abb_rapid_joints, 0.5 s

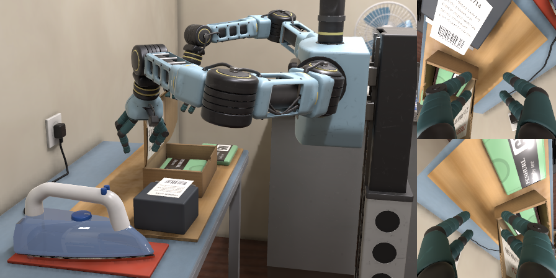R joints 121 61 -117 111 -74 67 75, 489 -206 175, 21 26 -94, -86 50 -5, 51, tips 19 -35 131, 19 32 131, -19 34 131, -19 -32 131. L joints 100 63 -92 114 -83 75 83, 481 194 175, 22 -25 -94, 84 54 5, 51, tips 18 35 131, 19 -32 131, -19 -35 131, -19 32 131. Torso joints 689. Base. Camera 55 1426 561, 20 -94 -28, -98 -21 0
T_ROB_R: MoveAbsJ [121.2,60.7,-116.6,110.8,-74.1,66.5,75.2], vmax, fine, tool0;
T_ROB_R: g_MoveTo 51.0;
T_ROB_R: Set_thumb [18.6,-34.9,130.7];
T_ROB_R: Set_index [18.6,32.3,130.8];
T_ROB_R: Set_middle [-18.6,34.2,130.8];
T_ROB_R: Set_ring [-18.6,-32.5,130.8];
T_ROB_L: MoveAbsJ [100.2,63.0,-91.7,113.6,-83.5,75.3,83.0], vmax, fine, tool0;
T_ROB_L: g_MoveTo 51.0;
T_ROB_L: Set_thumb [18.3,35.1,131.0];
T_ROB_L: Set_index [18.6,-32.1,131.4];
T_ROB_L: Set_middle [-18.6,-35.2,131.0];
T_ROB_L: Set_ring [-18.6,31.8,131.2];
Set_torso [689.5];
Set_base [0.0,0.0,0.0];

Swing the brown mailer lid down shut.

T_ROB_R: MoveAbsJ [121.3,54.9,-117.6,102.2,-71.6,70.8,61.6], vmax, fine, tool0;
T_ROB_R: g_MoveTo 52.1;
T_ROB_R: Set_thumb [18.6,-34.8,130.8];
T_ROB_R: Set_index [18.6,34.0,130.5];
T_ROB_R: Set_middle [-18.6,34.9,130.9];
T_ROB_R: Set_ring [-18.6,-34.2,130.5];
T_ROB_L: MoveAbsJ [101.0,58.0,-91.9,105.1,-82.5,80.9,69.4], vmax, fine, tool0;
T_ROB_L: g_MoveTo 52.0;
T_ROB_L: Set_thumb [18.3,34.4,131.0];
T_ROB_L: Set_index [18.6,-33.5,131.4];
T_ROB_L: Set_middle [-18.6,-34.6,131.2];
T_ROB_L: Set_ring [-18.6,33.3,131.0];
